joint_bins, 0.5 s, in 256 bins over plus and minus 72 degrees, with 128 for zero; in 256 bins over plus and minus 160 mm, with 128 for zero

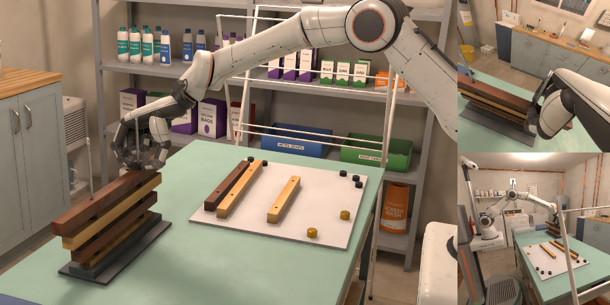R joints 13 44 71 31 41 -44, 845 -42 161, 2 34 -94, 100 -2 1, 8, tips 25 45 154, 25 85 157, 9 63 89, -14 61 80, -32 60 72. Torso joints 575. Base. Camera 221 1047 664, 32 -88 -34, -94 -35 2

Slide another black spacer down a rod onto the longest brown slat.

135 126 124 123 137 126 39 127 123 128 127 135 128 128 127 139 128 124 136 129 125 136 128 128 128 128
